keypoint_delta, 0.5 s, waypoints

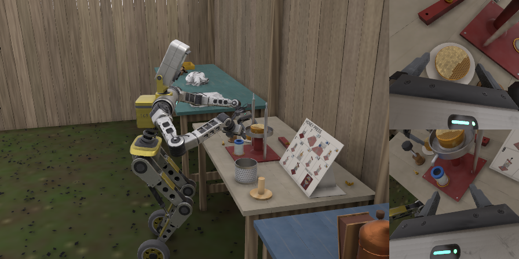R 222 759 2015, 42 67 62, 83 0 -56, 72. L 361 875 2459, 46 69 -56, -78 0 -63, 110. Base. Camera 946, -1 33 94, 100 3 0

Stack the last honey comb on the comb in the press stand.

R500499500 L512544486500500500500500500 B500500500
